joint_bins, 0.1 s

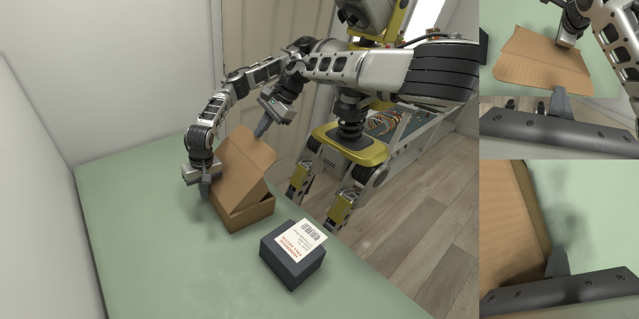R joints 74 9 -84 52 73 -81 -44, 566 -69 48, 4 0 -100, 100 -5 4, 0. L joints 111 17 -101 119 80 -66 106, 381 -42 231, 37 -25 -90, -4 -97 26, 0. Torso joints 446. Base. Camera 745 424 580, -43 -67 -61, -85 53 1

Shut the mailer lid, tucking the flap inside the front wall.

128 128 128 128 128 128 128 0 127 126 125 133 119 127 137 0 128 128 128 128
